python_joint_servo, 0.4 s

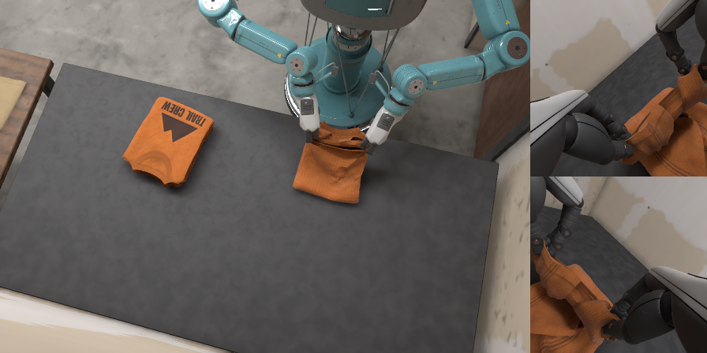R joints 78 31 -81 103 36 -65 68, 565 -59 127, 11 14 -98, 97 20 14, 0, tips 15 37 125, 20 52 126, 4 50 125. L joints 72 36 -74 104 37 -65 60, 567 91 129, 11 -14 -98, -97 21 -13, 0, tips 16 -40 125, 23 -53 126, 4 -48 124. Torso joints 308. Base. Camera 1153 -43 1528, -30 -8 -95, -21 98 -2
right.servo_j([1.356, 0.545, -1.413, 1.792, 0.631, -1.138, 1.184])
right.gripper.move(0.000)
right.move_thumb(0.015, 0.037, 0.125)
right.move_index(0.020, 0.052, 0.126)
right.move_middle(0.004, 0.050, 0.125)
left.servo_j([1.264, 0.626, -1.285, 1.822, 0.653, -1.132, 1.055])
left.gripper.move(0.000)
left.move_thumb(0.016, -0.040, 0.125)
left.move_index(0.023, -0.053, 0.126)
left.move_middle(0.004, -0.048, 0.124)
torso.move(0.308)
base.move(0.000, 0.000, 0.000)

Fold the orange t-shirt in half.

right.servo_j([1.255, 0.595, -1.438, 1.884, 0.412, -1.089, 1.270])
right.move_thumb(0.016, 0.058, 0.118)
right.move_index(0.020, 0.038, 0.120)
right.move_middle(0.005, 0.045, 0.123)
left.servo_j([1.154, 0.666, -1.304, 1.913, 0.438, -1.065, 1.142])
left.move_thumb(0.017, -0.059, 0.118)
left.move_index(0.020, -0.039, 0.120)
left.move_middle(0.004, -0.045, 0.123)
